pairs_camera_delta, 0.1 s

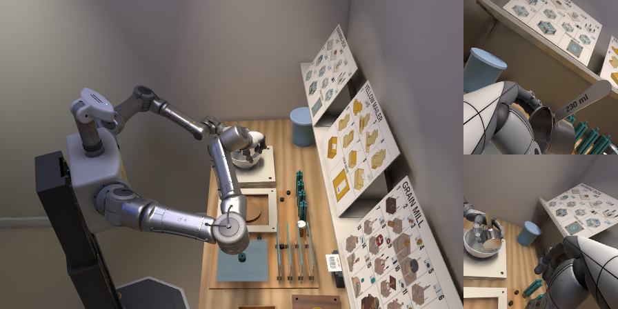R 88 1 1708, 16 67 73, 54 -67 50, 40, tips 14 23 134, 26 79 135, 7 79 135, -11 44 71. L 70 -40 2055, 43 76 -49, -90 39 -18, 69, tips 11 -6 134, 26 -92 135, 7 -92 134, -12 -46 60. Base. Camera 1432, -6 -78 -63

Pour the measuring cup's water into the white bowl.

R: position x=-1 y=+0 z=+0 rotation rx=+0.1 ry=-0.1 rz=+0.0 grip=+1 thumb thumb_x=+0 thumb_y=+1 thumb_z=+0 index index_x=+0 index_y=+0 index_z=+0 middle middle_x=+1 middle_y=-1 middle_z=+0 ring ring_x=+0 ring_y=+0 ring_z=+0 | L: position x=-2 y=-3 z=+5 rotation rx=-6.2 ry=+1.5 rz=-0.6 grip=-15 thumb thumb_x=-1 thumb_y=-27 thumb_z=-3 index index_x=-2 index_y=+13 index_z=-1 middle middle_x=+0 middle_y=+13 middle_z=-2 ring ring_x=+0 ring_y=+0 ring_z=+0 | base forward=+0 left=+0 turn_left=+0.0
